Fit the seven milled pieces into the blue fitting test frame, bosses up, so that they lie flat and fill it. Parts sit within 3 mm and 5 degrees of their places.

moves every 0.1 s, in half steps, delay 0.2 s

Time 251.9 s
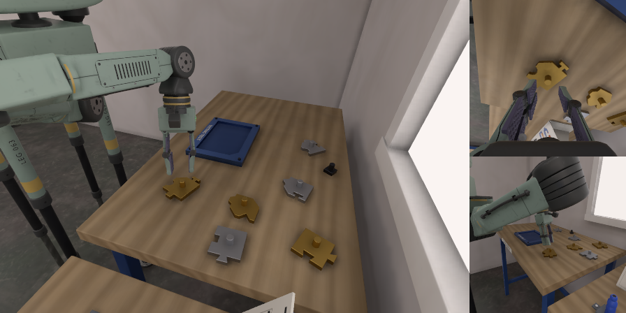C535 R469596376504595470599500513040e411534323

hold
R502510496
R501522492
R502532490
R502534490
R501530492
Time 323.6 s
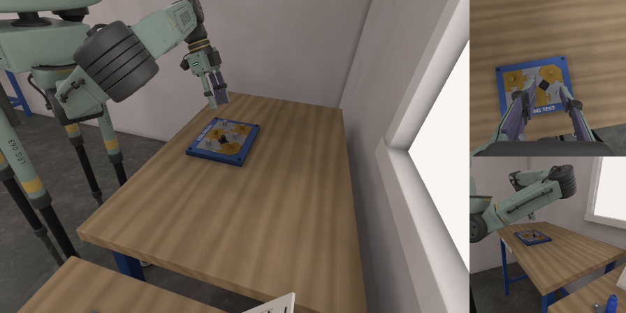C535 R489573429534592483455500411052e455527351

hold
hold
hold
hold
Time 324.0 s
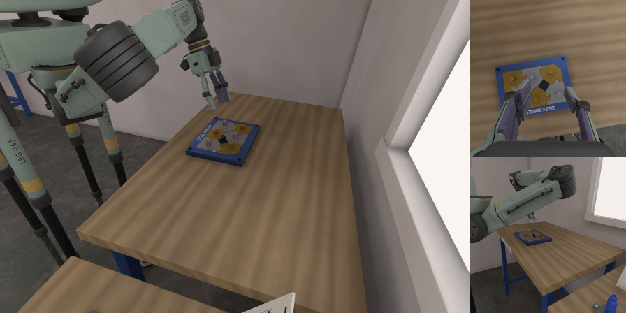C535 R489573429534592483455500411060e455527351

hold
hold
hold
hold
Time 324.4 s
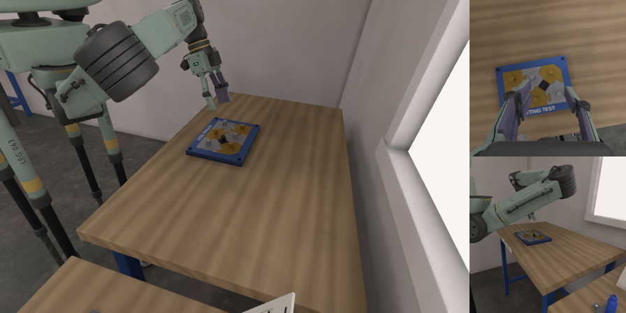C535 R489573429534592483455500411060e455527351

hold
hold
hold
hold
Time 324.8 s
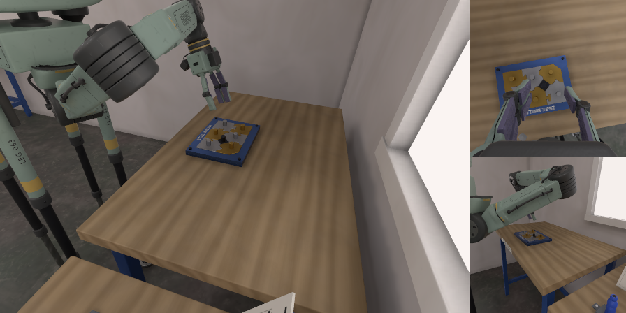C535 R489573429534592483455500411060e455527351

done
